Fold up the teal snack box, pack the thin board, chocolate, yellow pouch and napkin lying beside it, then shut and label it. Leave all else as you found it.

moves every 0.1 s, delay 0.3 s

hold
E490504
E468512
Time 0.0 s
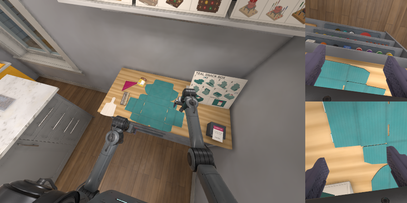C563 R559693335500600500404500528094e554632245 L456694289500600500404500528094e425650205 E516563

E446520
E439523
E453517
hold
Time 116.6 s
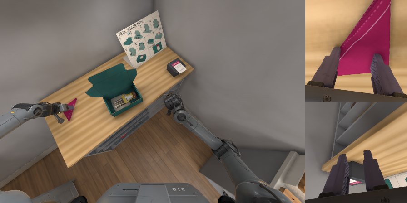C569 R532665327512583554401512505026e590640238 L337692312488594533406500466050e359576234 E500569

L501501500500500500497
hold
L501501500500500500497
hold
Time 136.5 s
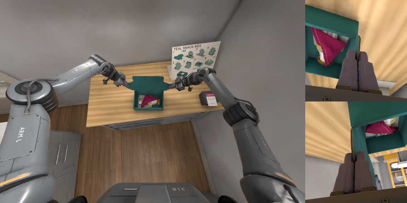C569 R532680351427567512483500401006e593606275 L453675353537593505487500599006e406576285 E500569

R494501491501527500500 L508500490500473499500
R492501492500527501500 L509500491500473499500e489504493
R491501493500527501500 L510500491500473499500
R490501494500527501500 L510500492500473500500
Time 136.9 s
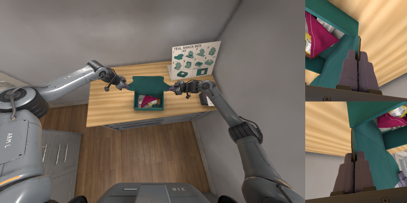C569 R531679348436567537450500413006e604620257 L454675349533593518453499588006e396578280 E500569

R490500494501527501500 L511500493500473500500
R489500495501526500500 L511500494500473499500
R489500496500526500500 L511500495500473499500
R489500497500527501500 L512500496500473500500
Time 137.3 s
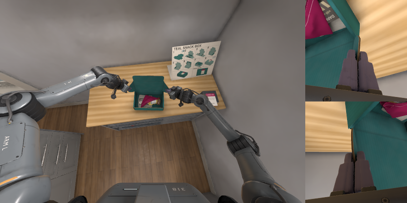C569 R528679345456567560419500441006e605630243 L457675345522593530421500561006e392581277 E500569

R489500497501527501500e478507507 L512500496501473500500e518506509
R488501496502526501500e478500520 L512501496503473499500e519506509
R488502496504526501500 L512502497504473499500
R490505493509521501500 L509505493510479499500
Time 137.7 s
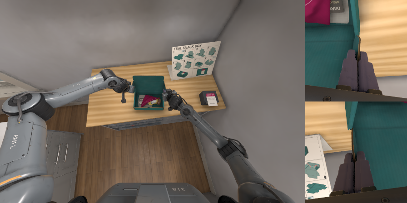C569 R524679344484567573402500479006e597637238 L462675343509593536403500524006e396585278 E500569

R493508489516514501500 L505509487518488499500
R497511486521506500500 L503513483521497499500
R499513486522500499500 L501514483521502500500e485503491
R502512488521496498500 L499513485520505501500e494489500
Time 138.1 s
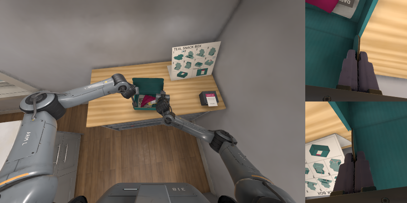C569 R520681341510558581401498513006e587636249 L466677341496587549401501490006e403589281 E500569

R503511490518491495500 L497512487517509503500e505478510
R504510492515489494500 L495511489515511505500e520475518
R503507495510492495500 L495507494510508504500e519484514
R501503497
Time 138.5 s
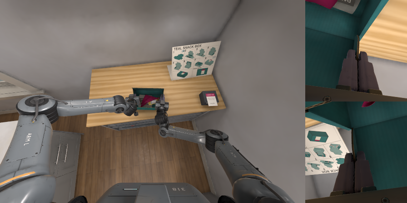C569 R520686336509529595401496510006e580637250 L466683334498568573400503494006e398590278 E500569

L498500500501500500500
hold
hold
hold
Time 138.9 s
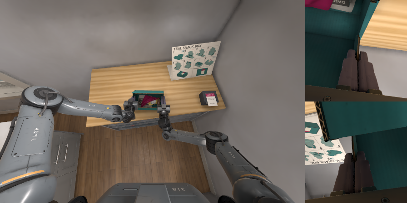C569 R522688334501517599400501501006e581638248 L464685331503559581400499504006e404583283 E500569

L501500500500500500540
L501500500500500500540
L500500500500500500540
L500500500500500500540
L500500499500500500528
hold
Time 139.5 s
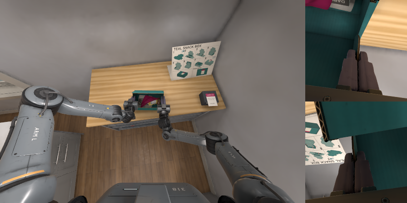C569 R522688334501517598400501501006e581638248 L464685332502559581400499504008e404583283 E500569

hold
L500492489e492501496
L500481475e484495493
L500472470498504502500e482483494
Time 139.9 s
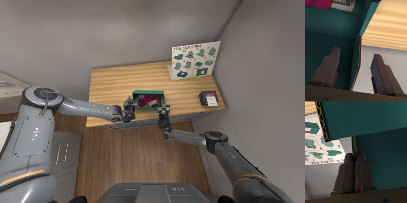C569 R521688334501517598400501501006e581638248 L464685332503559581400499504051e404583283 E500569

L502466473496510505500e474479489
L503464480494517508500e456486474
L503465488491523510500e450493464
L503466495491526512500e463487472
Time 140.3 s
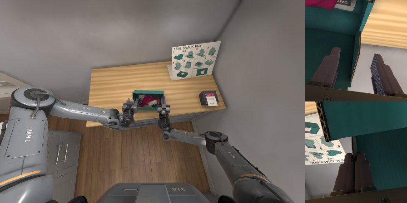C569 R521688334501517599400501501006e581638248 L464678323504560580400498506051e398580281 E500569

L505467498491526512500e485474489
L510471503491526512500e501467503
L514475508491526513500e513466513
L521479514491526513500e525469521
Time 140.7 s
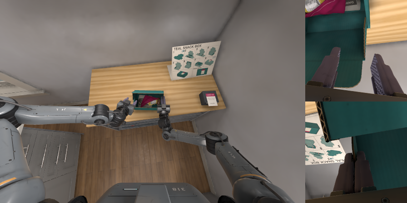C569 R521688334501517598400501501006e581638248 L465664317516569571406488533051e381574269 E500569

L527482519491525513500
L530484522491525513500
L530485523492526513500
L530485523492526513500
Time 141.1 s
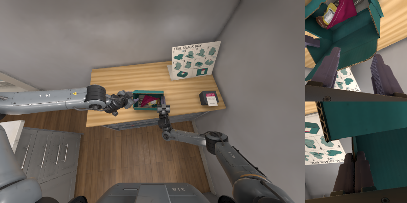C569 R521688334501517599400501501006e581638248 L472650320528583549435478573051e385560273 E500569

L529485523492525513500e557477520
L530495521492522511500
L530509519492517509500
L527523512494510505500
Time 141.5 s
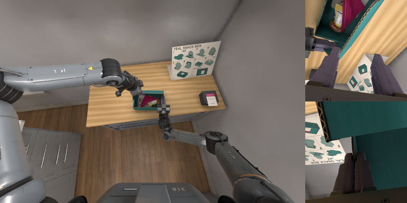C569 R521688334501517599400501501006e581638248 L484645328526592530468479593051e405551284 E500569

L521529504497504502500
L511527492500500500500
L504518481504499500500
L500515478508500500500
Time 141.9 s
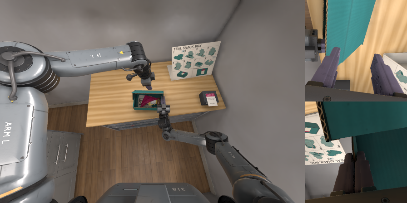C569 R521688334501517598400501501006e581638248 L497645337518598511501488599051e430550290 E500569

L500518480511500500500
L499523484512500500500e493507500
L499527490513500500500
L499529498509499500500
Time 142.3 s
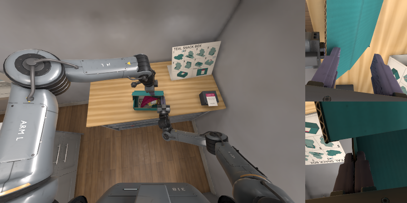C569 R521688334501517599400501501006e581638248 L502655332517598514502486599050e430555291 E500569

L499529505
L500526511496500500500
L500522513489500500500
L499517512484500499500
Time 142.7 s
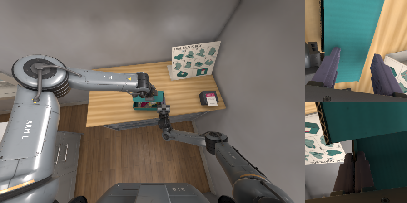C569 R521688334501517599400501501006e581638248 L502666327517593532502467594050e429560292 E500569

L499513511482500499500
L499509507487500500500
hold
R500500499
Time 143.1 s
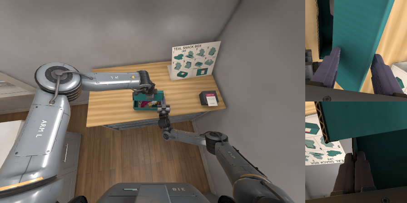C569 R521688334501518598400501501006e581638248 L502675332517597518502482598051e433567292 E500569

hold
hold
R500500499500500500526
hold
